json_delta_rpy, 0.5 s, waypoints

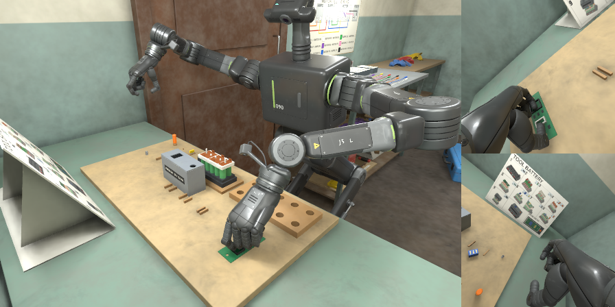R 485 -355 211, 0 0 -100, 100 -2 0, 28, tips 16 17 107, 16 77 108, 6 44 74, -10 40 66, -22 40 59. L 606 274 19, -4 0 -100, -100 3 4, 18, tips 17 -23 107, 17 -68 108, 6 -44 70, -10 -40 62, -21 -39 56. Base. Camera 952 608 468, -61 -67 -43, -74 68 -1

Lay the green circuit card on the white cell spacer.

{"right": {"position": {"x": 0.1, "y": -0.6, "z": -0.3}, "grip": 0.30, "thumb": {"thumb_x": -0.6, "thumb_y": 0.4, "thumb_z": 0.0}, "index": {"index_x": 0.0, "index_y": 0.0, "index_z": -0.1}, "middle": {"middle_x": 0.0, "middle_y": 0.0, "middle_z": -0.4}, "ring": {"ring_x": -0.1, "ring_y": 0.1, "ring_z": -0.5}, "little": {"little_x": 0.2, "little_y": 0.0, "little_z": 0.0}}, "left": {"position": {"x": -3.1, "y": -10.7, "z": 35.0}, "rotation": {"roll": -0.5, "pitch": 0.4, "yaw": 0.0}, "grip": 0.03, "thumb": {"thumb_x": 0.0, "thumb_y": -6.0, "thumb_z": -2.0}, "index": {"index_x": 1.9, "index_y": 9.0, "index_z": -2.9}, "middle": {"middle_x": 0.0, "middle_y": 0.0, "middle_z": -4.9}, "ring": {"ring_x": 0.0, "ring_y": 0.1, "ring_z": -4.7}, "little": {"little_x": 0.7, "little_y": -1.1, "little_z": -3.2}}, "base": {"forward": 0.0, "left": 0.4, "turn_left": 0.0}}
